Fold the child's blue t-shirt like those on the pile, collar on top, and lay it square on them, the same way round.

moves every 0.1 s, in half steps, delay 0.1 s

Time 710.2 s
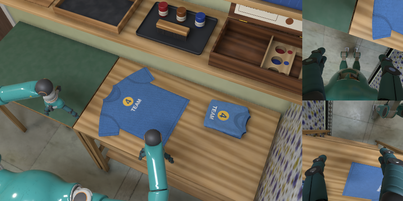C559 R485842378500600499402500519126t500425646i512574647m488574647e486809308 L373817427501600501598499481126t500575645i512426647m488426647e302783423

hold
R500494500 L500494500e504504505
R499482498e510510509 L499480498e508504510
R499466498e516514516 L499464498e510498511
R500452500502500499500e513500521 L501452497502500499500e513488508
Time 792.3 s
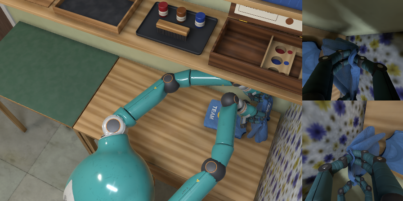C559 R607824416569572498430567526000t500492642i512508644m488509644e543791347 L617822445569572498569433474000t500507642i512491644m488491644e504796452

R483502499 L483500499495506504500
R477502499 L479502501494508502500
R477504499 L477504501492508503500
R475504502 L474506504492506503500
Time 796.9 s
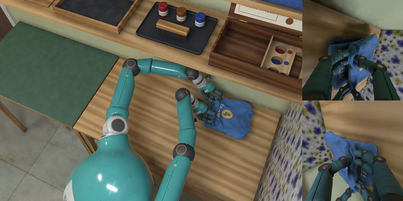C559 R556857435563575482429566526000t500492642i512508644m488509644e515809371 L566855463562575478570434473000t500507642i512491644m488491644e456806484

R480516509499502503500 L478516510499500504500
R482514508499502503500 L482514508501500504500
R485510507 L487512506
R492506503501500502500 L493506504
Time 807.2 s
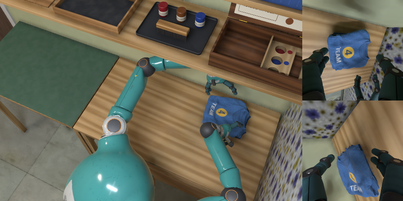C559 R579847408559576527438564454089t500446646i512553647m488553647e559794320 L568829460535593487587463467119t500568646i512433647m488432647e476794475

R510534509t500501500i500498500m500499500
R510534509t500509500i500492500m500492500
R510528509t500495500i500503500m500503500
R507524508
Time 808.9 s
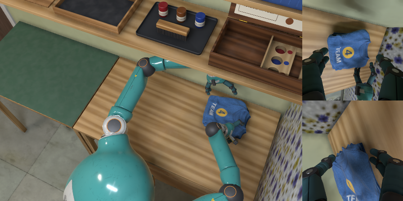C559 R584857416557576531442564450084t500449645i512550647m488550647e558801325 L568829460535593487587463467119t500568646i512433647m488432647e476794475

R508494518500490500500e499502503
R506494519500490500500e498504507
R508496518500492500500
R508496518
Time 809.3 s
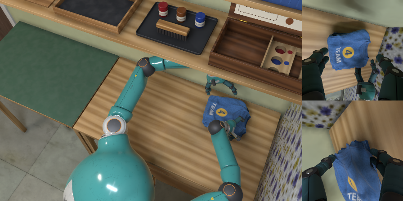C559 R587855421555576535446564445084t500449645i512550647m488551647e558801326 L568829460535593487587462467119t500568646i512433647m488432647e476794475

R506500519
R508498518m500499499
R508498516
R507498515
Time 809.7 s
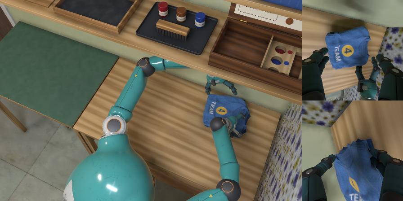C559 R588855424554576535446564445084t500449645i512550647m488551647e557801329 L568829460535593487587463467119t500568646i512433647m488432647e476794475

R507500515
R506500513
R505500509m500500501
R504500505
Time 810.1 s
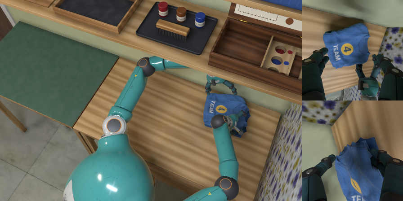C559 R590855427554576535446564445084t500449645i512550647m488550646e555802332 L568829460535593487587463467119t500568646i512433647m488432647e476794475

hold
hold
R499500496m500499500
R494500489
R494498483
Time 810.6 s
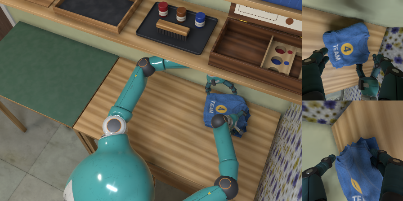C559 R590855427554576535446564445084t500449645i512550647m488551647e555802332 L568829460535593487587463467119t500568646i512433647m488432647e476794475

R494496481
R494496481500502500500
R493496479500504500500
R492498477500506500500
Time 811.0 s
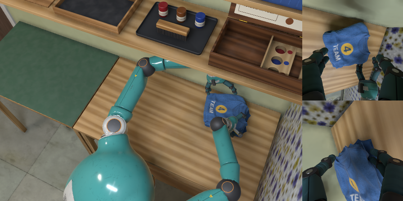C559 R588854423555576535446564446084t500449645i512550647m488550647e557801328 L568829460535593487587462467119t500568646i512433647m488432647e476794475

R492498477500506500500
R491498480500506500500
R491498480500506500500
R493498479500506500500
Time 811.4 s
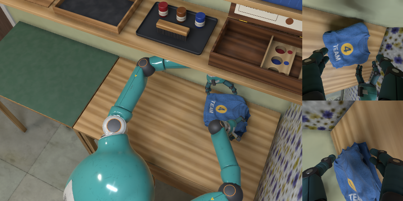C559 R586854418556576533444564448084t500449645i512550647m488550647e558800325 L568829460535593487587462467119t500568646i512433647m488432647e476794475

R494498481500506500500
R493498485500506500500
R496500487
R497500492
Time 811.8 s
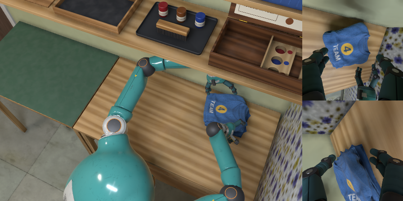C559 R585853414558576531441565451084t500449645i512550647m488550647e559799323 L568829460535593487587462467119t500568646i512433647m488432647e476794475

hold
hold
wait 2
L502500499496494501500
L504500499494488500500
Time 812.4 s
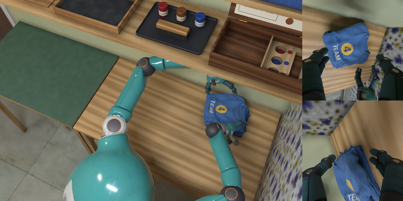C559 R584853413558576530441564451084t500449645i512550647m488550647e559799322 L568829460535593487587463467119t500568646i512433647m488432647e476794475

L504500499492484501500
L504500499492484501500i500499500
L503500497490482501500
L503502497490480501500
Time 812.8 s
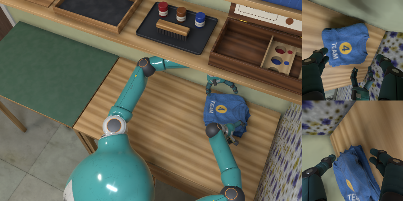C559 R584853413558576530441564451084t500449645i512550647m488550647e559799322 L569829459536592485590461479119t500568646i512433647m488432647e476794475

L506502498488480502500t500501500
L506500498488480502500
L508500497488478502500
L508502497488476502500
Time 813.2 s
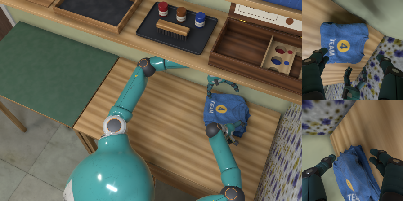C559 R584853413558576530441564451084t500449645i512550647m488550647e559799322 L570829459537591483592462497120t500569646i512432647m488432647e477794475

L508502497487476500500
L508502497485476501500
L509502497486474503500
L509502497486472503500m500499500
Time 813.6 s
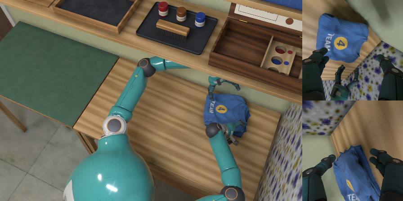C559 R584853413558576530441564451084t500449645i512550647m488550647e559799322 L572829458540589480591464521120t500569646i512432647m488432647e477795475

L510502499485472501500
L512502498484472501500
L512504498484472503500
L511504496484472503500
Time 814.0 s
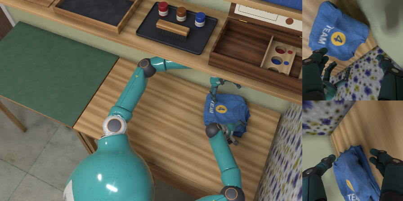C559 R584853413558576530441564451084t500449645i512550647m488550647e559799322 L575830458543588479585468541121t500569646i512432647m488431647e477796475

L513504496484470501500
L514504497484470501500t500501500i500499500
L514504497484470501500
L516504497484470503500
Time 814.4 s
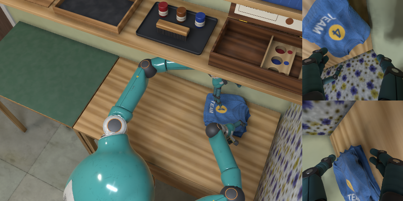C559 R584853413558576530441564451084t500449645i512550647m488550647e559799322 L578831457547586477572478565122t500570646i512431647m488431647e478797475

L515506495486472503500
L515506495485470501500
L516506497484470501500
L516504497484470501500
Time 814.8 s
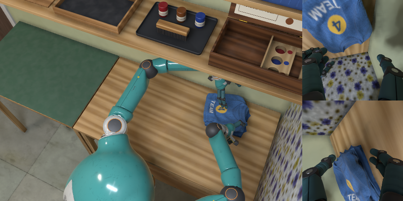C559 R584853413558576530441564451084t500449645i512550647m488550647e559799322 L582832456550584478555488582123t500571646i512431647m488431647e479797474

L516504497484470501500
L516506497484472503500
L516506499484472503500e506494494
Re499496503 L516506497484472501500m500499500
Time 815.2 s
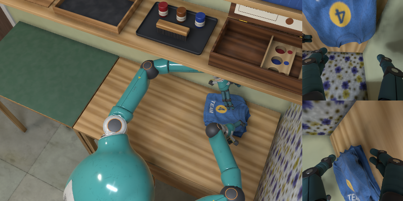C559 R584853413558576530441564451084t500449645i512550647m488550647e559799322 L585833455553582479538499592123t500571646i512431647m488431647e480798474

L516506497485472501500
L516506497485474501500
L515516499486474503500
L517514501486474503500
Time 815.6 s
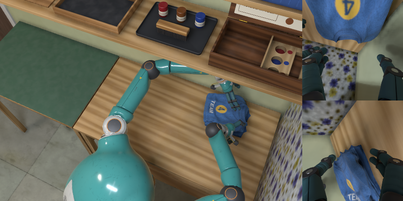C559 R584853413558576530441564451084t500449645i512550647m488550647e559798322 L589834455557580481515512598123t500571646i512431647m488430647e482797472

L519516500488476502500
L520518502488476502500t500501500i500499500
L518522504488476502500
L516522505487478500500
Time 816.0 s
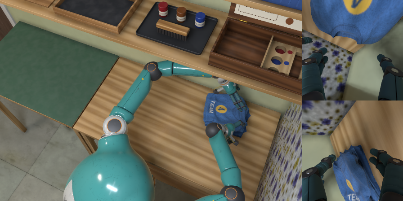C559 R584853413558576530441564451084t500449645i512550647m488550647e559798322 L593838455558580484496522597124t500571646i512430647m488430647e485799471

L518522504487480500500
L518522504490480501500
L516520503492482501500
L514518504492484501500
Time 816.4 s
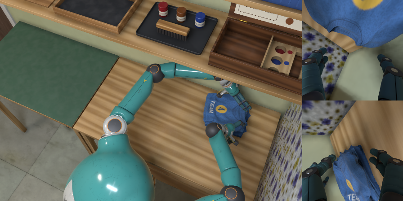C559 R584853413558576530441564451084t500449645i512550647m488550647e559798322 L597843456560579487481531593125t500572646i512429647m488430647e488801469

L514516504492484501500
L511514503492486501500
L507510502
hold
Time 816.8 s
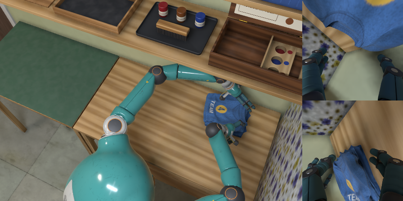C559 R584853413558576530441564451084t500449645i512550647m488550647e559798322 L600846457561578488471536589125t500572646i512429647m488430647e490802468

hold
hold
L500506500
L502512499
L504518499
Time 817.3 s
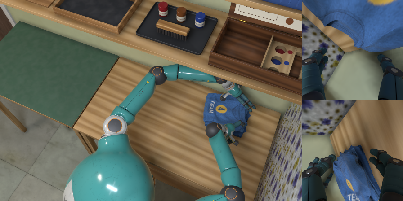C559 R584853413558576530441564451084t500449645i512550647m488550647e559798322 L600848457561578488471536589125t500572646i512429647m488430647e490803468

L504522501
L504524501
L506524498
L506524498
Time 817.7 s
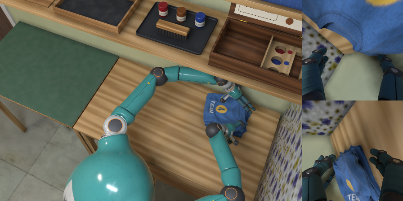C559 R584853413558576530441564451084t500449645i512550647m488550647e559798322 L601852457561578488471536589125t500572646i512429647m488430647e491805468

L504522499
L504518501
L504516501
hold
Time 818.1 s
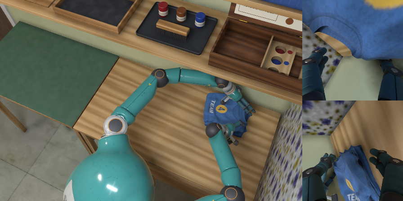C559 R584853413558576530441564451084t500449645i512550647m488550647e559798322 L602857457561578488471536589125t500572645i512429647m488430647e492808467

hold
hold
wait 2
L499500496
L498500494
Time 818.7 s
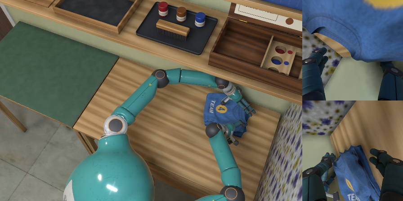C559 R584853413558576530441564451084t500449645i512550647m488550647e559798322 L602858456561578488471536589125t500572645i512429647m488430647e492808467

L497500492
L496500489
L496500489
L498500488
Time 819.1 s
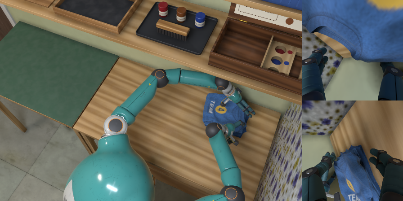C559 R584853413558576530441564451084t500449645i512550647m488550647e559798322 L602858455561578488471536589125t500572645i512429647m488430647e492807467

L498500488t500499500
L496500489
L497500491
L497500491
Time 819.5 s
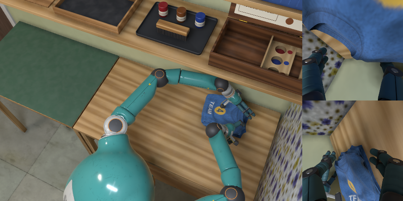C559 R584853413558576530441564451084t500449645i512550647m488550647e559798322 L601858452561578488471536589125t500571645i512429647m488430647e491807468

L499500490
L499500492
hold
hold
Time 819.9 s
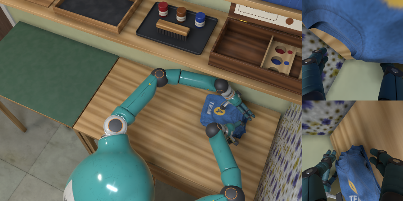C559 R584853413558576530441564451084t500449645i512550647m488550647e559798322 L601858450561578488471536589125t500571645i512429647m488430647e491806468

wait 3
L501500510
L502500518
L501498523
L501496521
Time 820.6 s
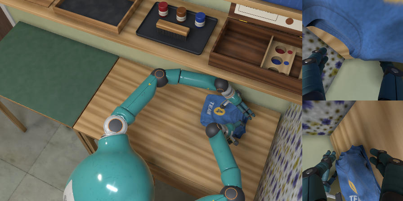C559 R584853413558576530441564451084t500449645i512550647m488550647e559798322 L601858453561578488471536589124t500571645i512429647m488430647e491807468

L499494515
L497488509
L496478506
L495470504
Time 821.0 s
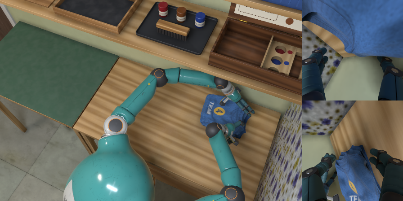C559 R584853413558576530441564451084t500449645i512550647m488550647e559798322 L601856456561578488471536589124t500571645i512429647m488430647e491807468

L493464504
L493460504
L491464505501502502500
L491472503504506505500
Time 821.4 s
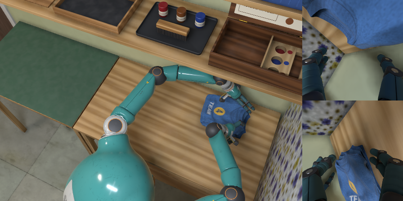C559 R584853413558576530441564451084t500449645i512550647m488550647e559798322 L599848457561578488471536589124t500571645i512429647m488430647e489803469

L488476502506512506500
L487478500509518508500
L486476503510522509500
L485478501510522511500
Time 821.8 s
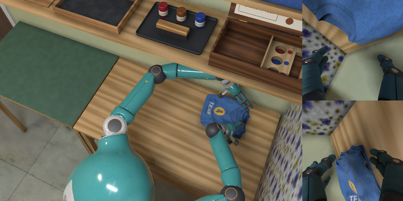C559 R584853413558576530441564451084t500449645i512550647m488550647e559798322 L597843457557581487478531593124t500571645i512429647m488430647e489801468

L483480499510520511500
L483480499510520509500
L481480500511522509500
L480480498512522511500
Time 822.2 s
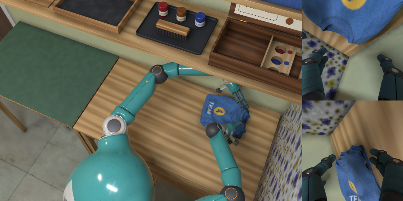C559 R584853413558576530441564451084t500449645i512550647m488550647e559798322 L592838457547587485493521598124t500571645i512429647m488430647e491797466

L480480496510522511500
L478484497510522511500
L476484498510520509500
L475486496510520509500
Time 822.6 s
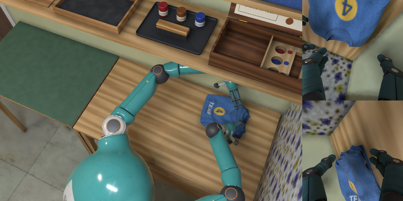C559 R584853413558576530441564451084t500449645i512550647m488550647e559798322 L587834457537592485508513599124t500571645i512429647m488430647e492794464

L475488496510520509500
L475488494510520509500
L475490494510518509500
L475490494510518509500
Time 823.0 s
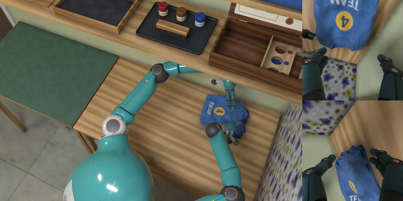C559 R584853413558576530441564451084t500449645i512550647m488550647e559798322 L581831455528595487523506597124t500571645i512429647m488430647e492791464

L475492494510518509500
L474494492509516508500
L477496493507514508500
L477496493507516508500
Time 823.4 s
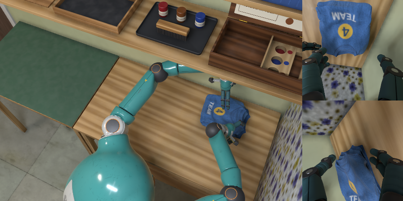C559 R584853413558576530441564451084t500449645i512550647m488550647e559798322 L576830454522597490534502594124t500571645i512429647m488430647e491790464

L478496492506514506500
L478496492506512506500
L479498494506512506500
L484500495506510504500
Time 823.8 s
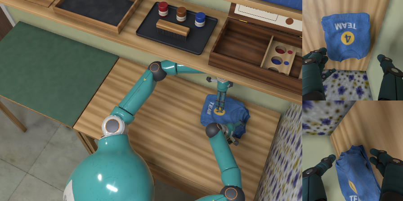C559 R584853413558576530441564451084t500449645i512550647m488550647e559798322 L570829452515599494545499590124t500571645i512429647m488430647e489788465

L491500497
hold
hold
hold
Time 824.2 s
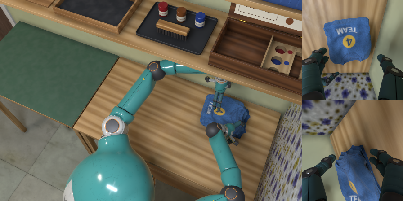C559 R584853413558576530441564451084t500449645i512550647m488550647e559798322 L568829452513599496547498588124t500571645i512429647m488430647e489788465

R497500503500498500500
R496500508503496501500
R493500511503494501500
R494500513502492499500
R494500515504490501500
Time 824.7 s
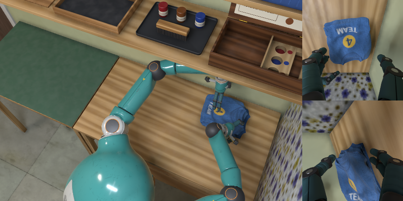C559 R583853415557576533443565450084t500449645i512550647m488550647e559799322 L568829452513599495547498588124t500571645i512429647m488430647e489788465

R499500515504490501500
R501498516504488501500
R499496517504488501500
R501496516503488501500
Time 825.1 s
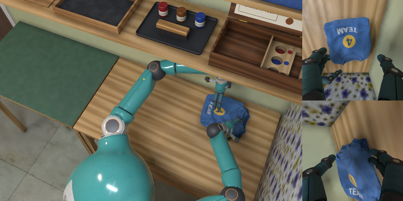C559 R583853419553574541447566447084t500449645i512550647m488550647e559800322 L568829452513599495547498588124t500571645i512429647m488430647e489788465

R503496516503490501500
R503496516503494501500
R504498518
R506500517
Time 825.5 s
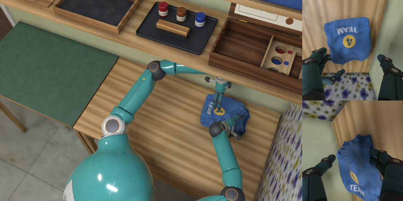C559 R583852423550574545449567445084t500449645i512550647m488550647e559801322 L568829452513599495547498588124t500571645i512429647m488430647e489788465

R507500515
R506498511
R503498509
R502500506
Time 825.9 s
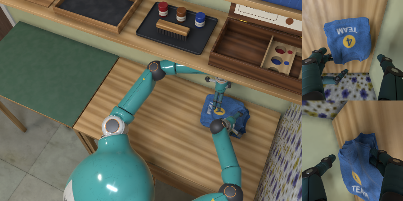C559 R585852425550574545449567445084t500449645i512550647m488550647e558801325 L568829452513599495547498588124t500571645i512429647m488430647e489788465

hold
hold
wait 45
R501500504
R504500505
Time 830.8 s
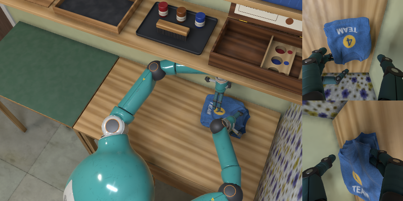C559 R585852426550574545449567445084t500449645i512550647m488550647e558801326 L568829452513599495547498588124t500571645i512429647m488430647e489788465

R504500507
R503500508
R503500508
R504498507
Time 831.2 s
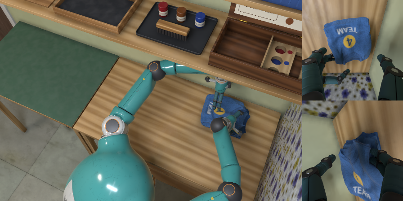C559 R585852427550574545449567445084t500449645i512550647m488550647e558802327 L568829452513599495547498588124t500571645i512429647m488430647e489788465

R504500507
R502500506
R501500504
R501500502
